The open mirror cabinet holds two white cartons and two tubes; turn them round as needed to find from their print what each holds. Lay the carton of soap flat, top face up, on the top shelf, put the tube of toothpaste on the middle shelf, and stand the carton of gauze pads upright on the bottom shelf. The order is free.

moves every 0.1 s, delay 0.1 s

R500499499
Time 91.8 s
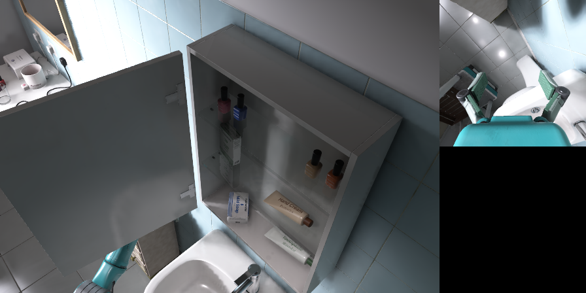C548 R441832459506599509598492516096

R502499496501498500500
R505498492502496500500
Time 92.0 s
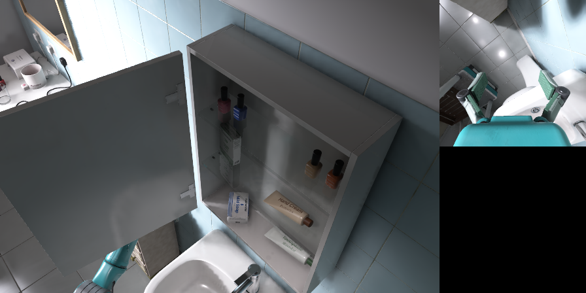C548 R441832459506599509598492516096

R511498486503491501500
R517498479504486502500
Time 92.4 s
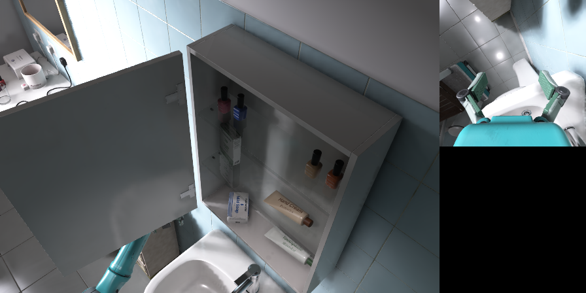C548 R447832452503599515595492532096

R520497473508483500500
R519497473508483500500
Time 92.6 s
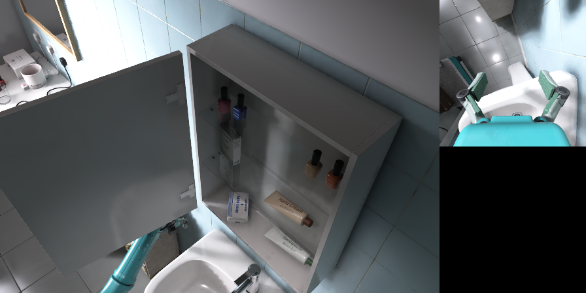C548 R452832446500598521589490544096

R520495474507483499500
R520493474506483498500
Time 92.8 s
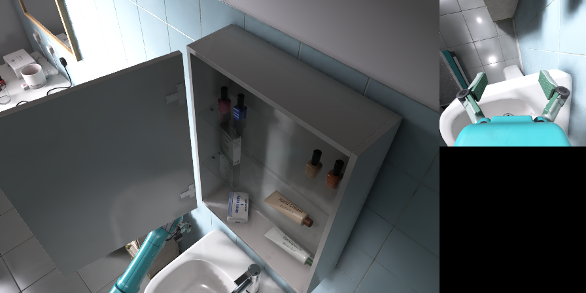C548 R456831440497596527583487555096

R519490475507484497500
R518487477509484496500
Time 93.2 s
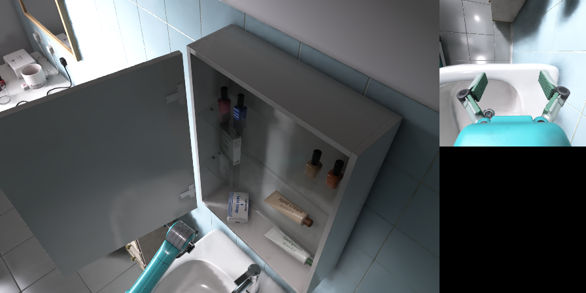C548 R464826429495592538565474571096

R519477480509486493500
R519476481509485493500
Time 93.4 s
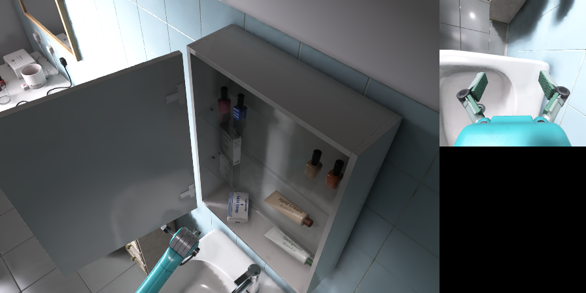C548 R469822425495590544556466576096

R519474482510486493500
R518472482511486494500
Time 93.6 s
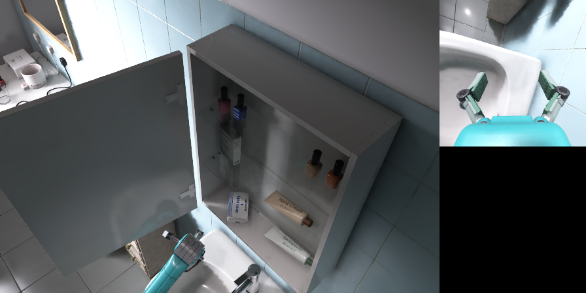C548 R473816421495587550544457579096

R517470481511486494500
R517469481510487493500
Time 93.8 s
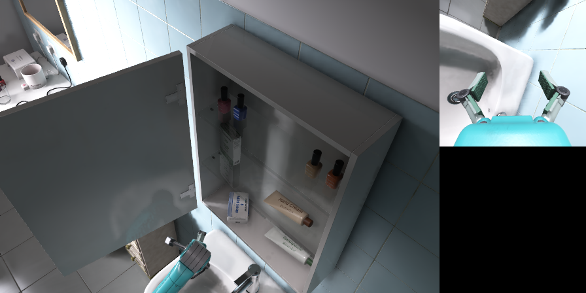C548 R477810417493582556533449579096

R516469483509487491500
R516470484508488489500
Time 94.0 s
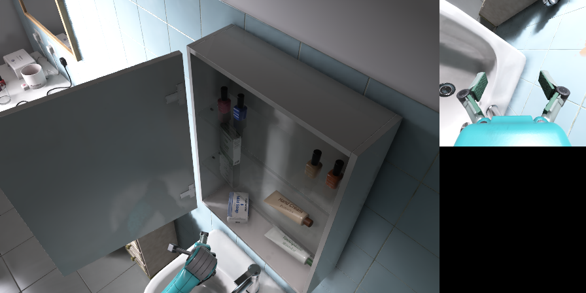C548 R481803413492578562522441578096

R515471484507489488500
R513470484507489487500
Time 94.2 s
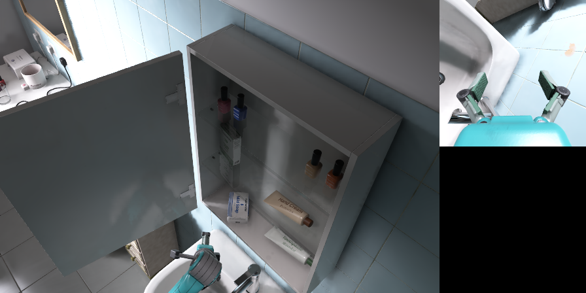C548 R485797409493575565509435576096

R512470485506489486500
R512469485506490485500
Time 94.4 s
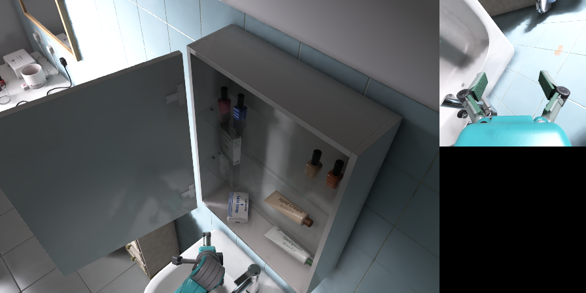C548 R488791405495573569496431572096

R511469486506490485500
R510470486505490486500
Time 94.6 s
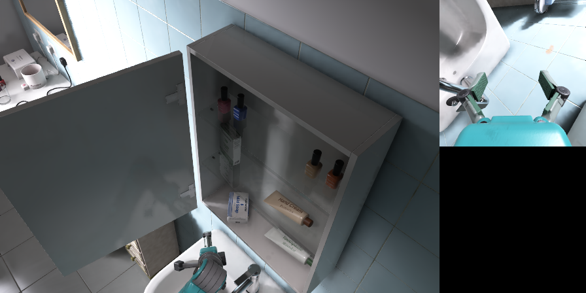C548 R490784402498570572482429568096

R508469486505490486500
R507470487505490485500
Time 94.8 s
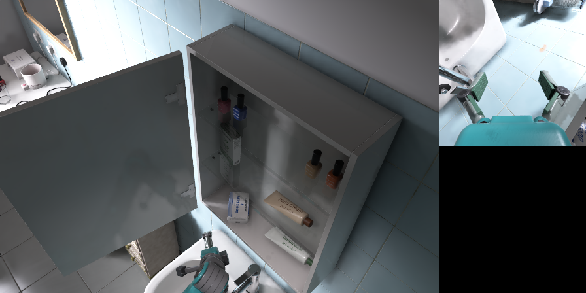C548 R493777399500567574469430564096

R507470488504491484500
R506470488504491485500
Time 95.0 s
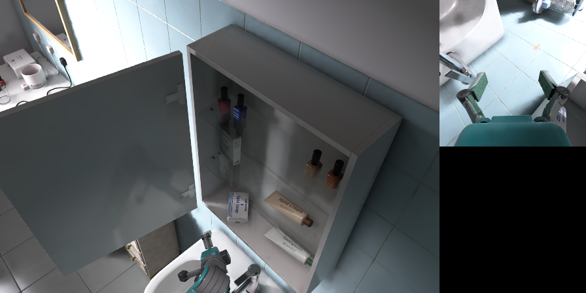C548 R495771396502565576456432559096

R504470488504490485500
R504471488503490484500
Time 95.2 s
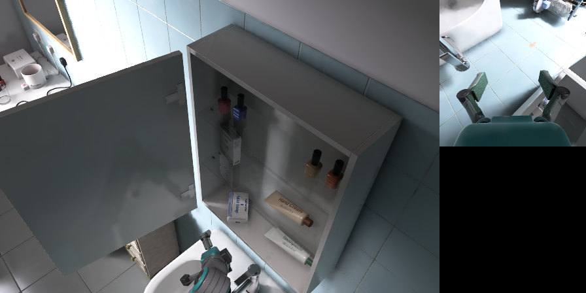C548 R496764394504562578444437553096

R502471490503491484500
R501472490504491484500
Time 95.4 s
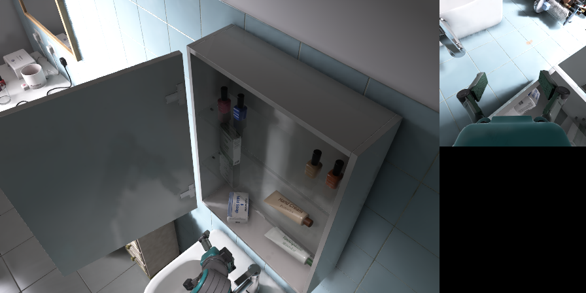C548 R497758391506560580432444547096

R500472490504491484500
R500472491503491484500
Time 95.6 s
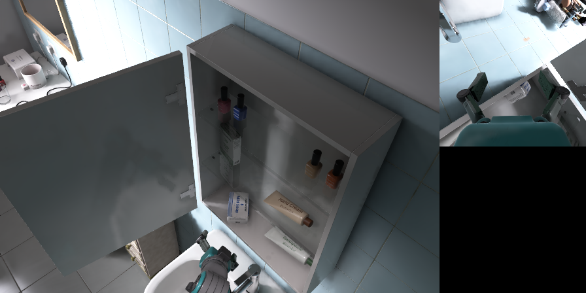C548 R497752389507557582422451540096

R498473492503491484500
R497474493504491484500
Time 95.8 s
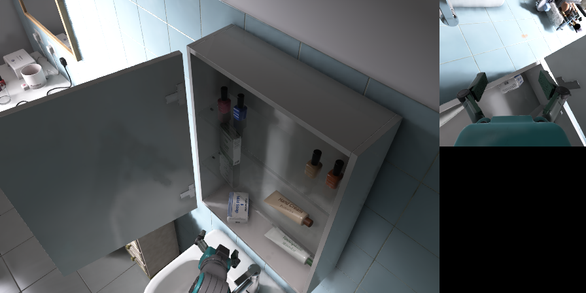C548 R497746387508554584414461534096

R495475494504491484500
R494475495503491484500
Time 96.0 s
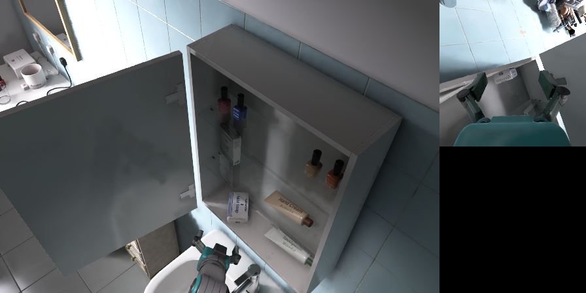C548 R497740386509551586408471527096

R494475495503492484500
R493477496503492485500
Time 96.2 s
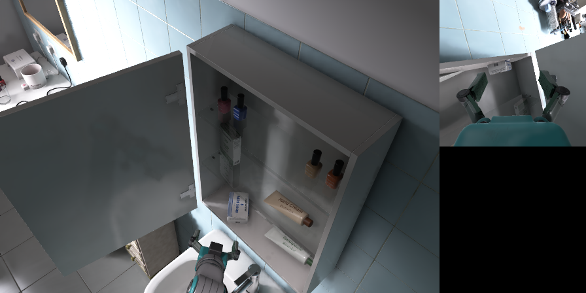C548 R495735385509548587403483520096

R493481497502493487500
R495486498501495491500
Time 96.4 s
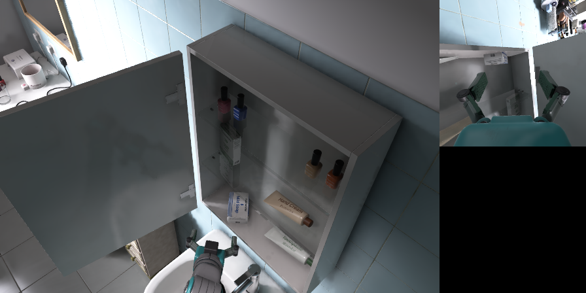C548 R494730384509545589401494514096

R497492498501498495500
hold
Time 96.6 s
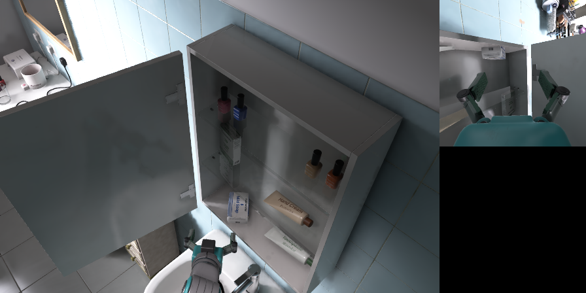C548 R494728384509544589401500511096

hold
hold
hold
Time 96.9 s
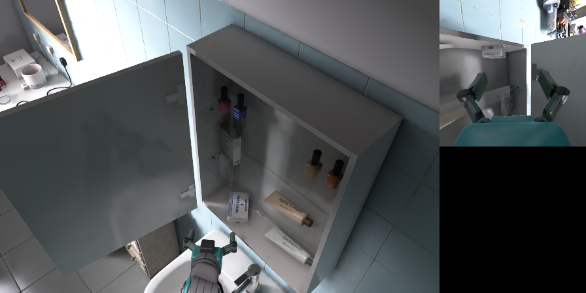C548 R493728384510544589401500511096

R498498500
hold
R498498499
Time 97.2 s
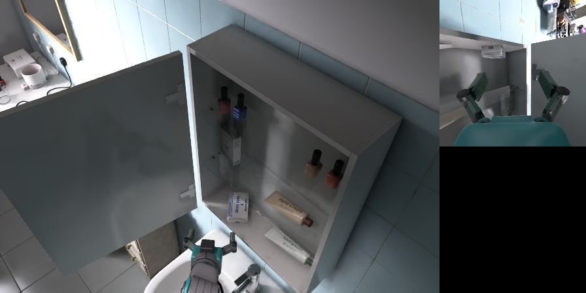C548 R493728384510544589401500511096

R498498499
hold
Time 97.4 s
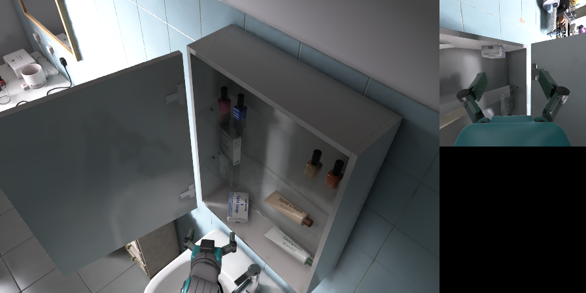C548 R493728384510544589401500511096

hold
R503502502499499500480
R508505506497499500500
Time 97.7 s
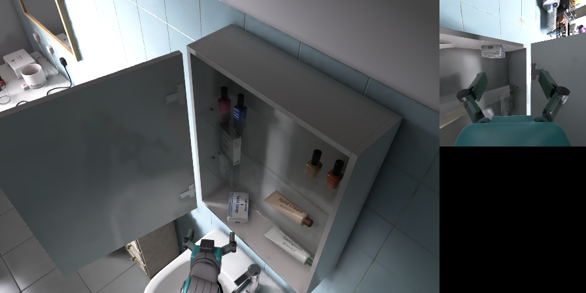C548 R493727384510544589401500511096

R516511511494500501500
R524515515492500501500
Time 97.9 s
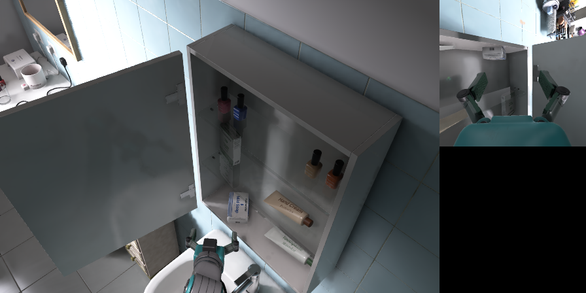C548 R495729385509546589400500510096

R527517516492500500500
R525517516492501500500
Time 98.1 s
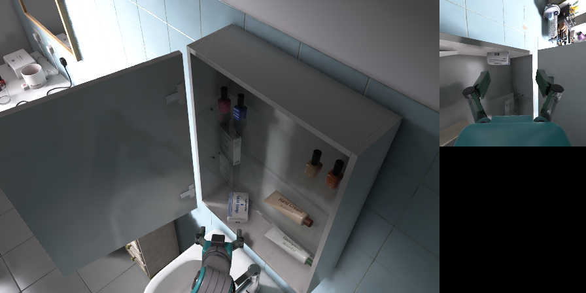C548 R501733388508551586400499509078

R519512512493501500500
R511506507496500500500
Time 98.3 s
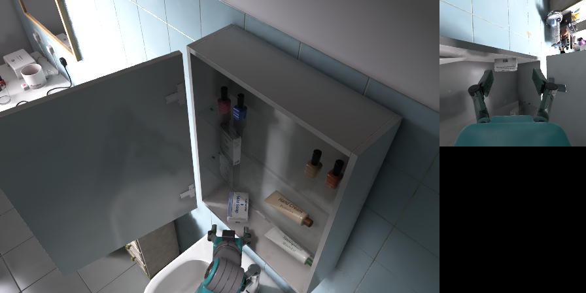C548 R507737392507556582400500509076

R504502503498500500500
hold
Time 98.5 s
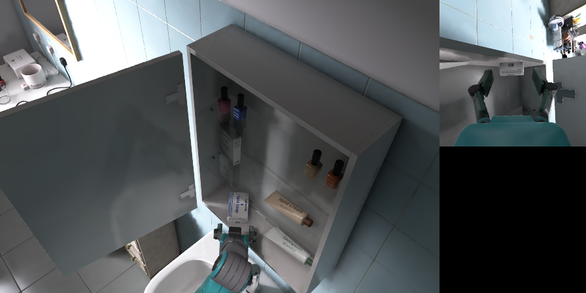C548 R510739394507559580400499509076

hold
hold
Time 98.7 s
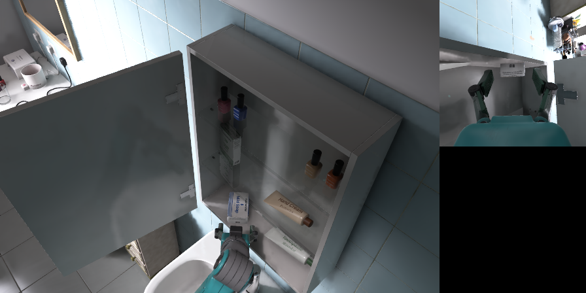C548 R510739394507560580400499509076

R501500505499501499500
R502501512498501499500
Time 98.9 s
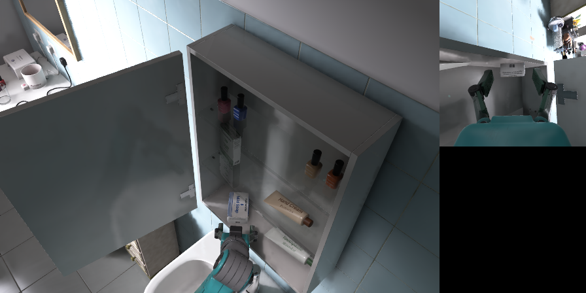C548 R510739394507560580400500509076

R501502519
R501503523499500500500
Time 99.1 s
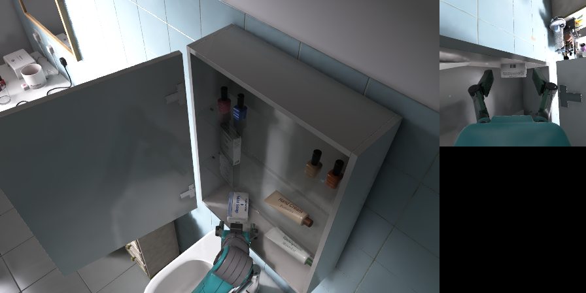C548 R511740397508561579400500510076

R501503525
R501502523
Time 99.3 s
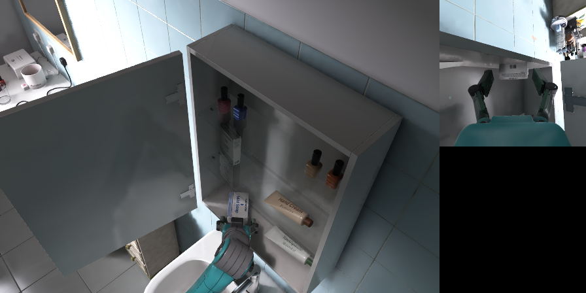C548 R511741402508561578400500510076

R500501519
R500500515
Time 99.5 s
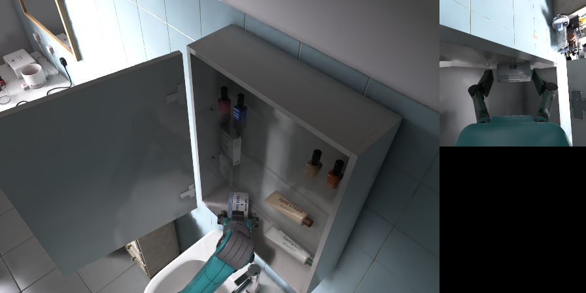C548 R512741408508562578400500510076

R499500508
hold
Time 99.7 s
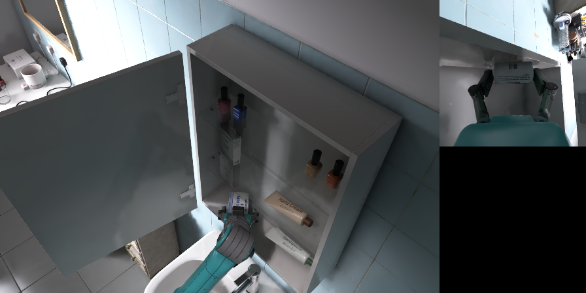C548 R512742411508562578400500510076

R499498499
R499498499500500500484
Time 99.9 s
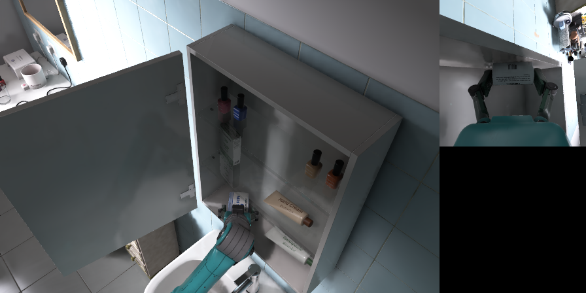C548 R512742412508562578400500510076

hold
R499499500
hold
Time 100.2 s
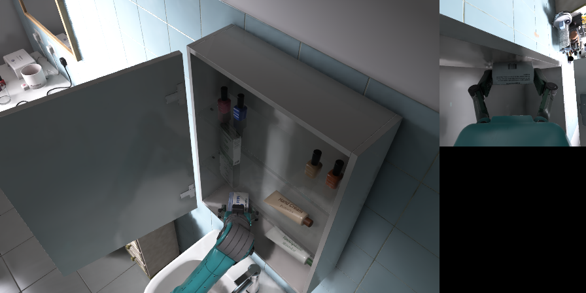C548 R512742412508562578400500510076

hold
hold
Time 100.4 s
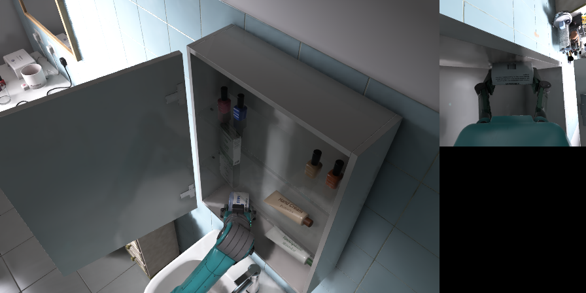C548 R512742412508562578400500510062

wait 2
R496493495501501500500
R490489489502501500500
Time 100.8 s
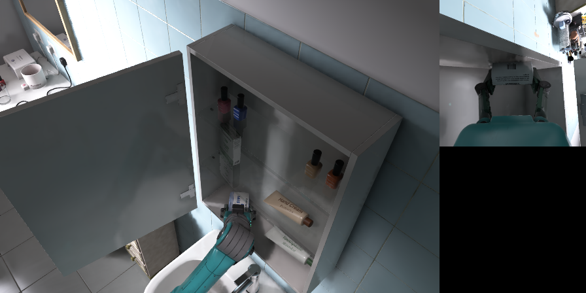C548 R512742412508562578400500510062

R481490478504502499500
R473494468506503499500
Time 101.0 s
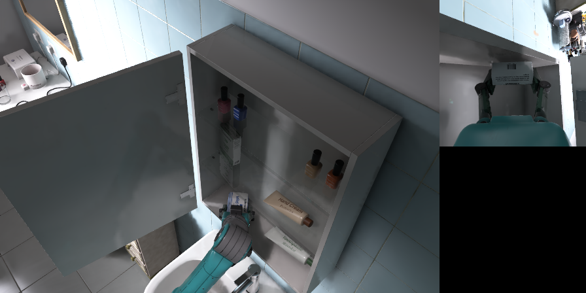C548 R510740410509561579401500511062

R468494462507504499500
R468491461508504499500
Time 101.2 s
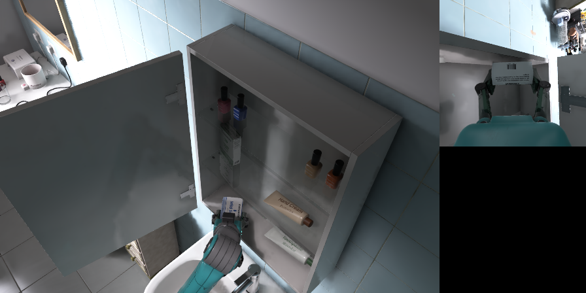C548 R505739403511557581401501514062

R471480464508506499500
R477468469507508498500
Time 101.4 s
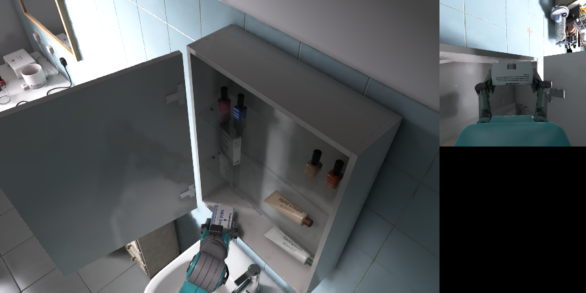C548 R498737394515552584402501517062

R486458478506509498500
R495451487506509498500
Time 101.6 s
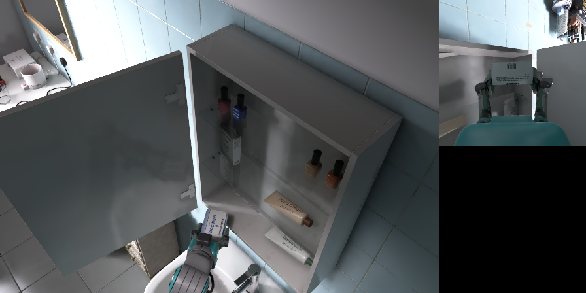C548 R493730387522547586403501524062

R500446492505510498500
R502446495504511498500
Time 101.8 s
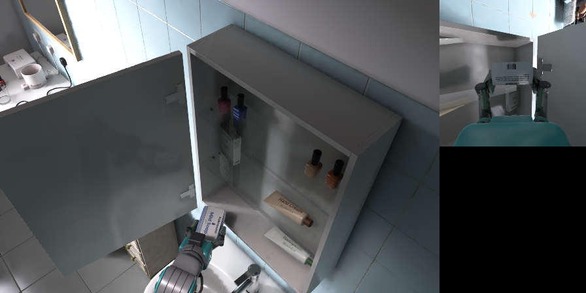C548 R491720384529542586405502531062

R503446497504511497500
R503446496505510497500
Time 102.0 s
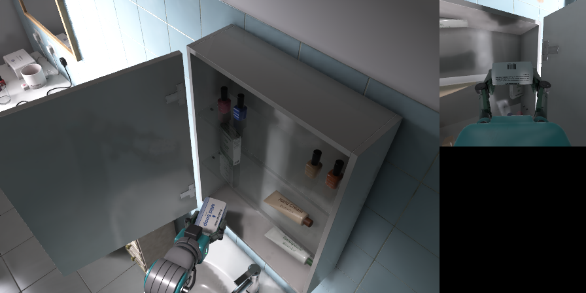C548 R492708383536540584408502539062

R502446496505510498500
R502447496504511498500
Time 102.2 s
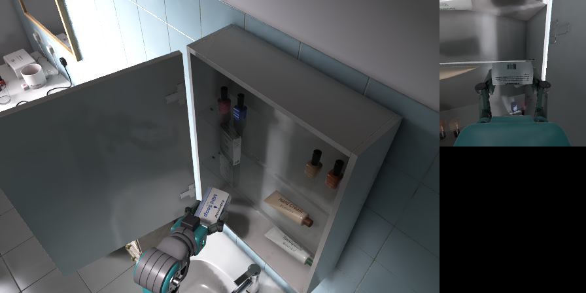C548 R493696383544536582411502546062

R502447496504511497500
R503447496505511497500
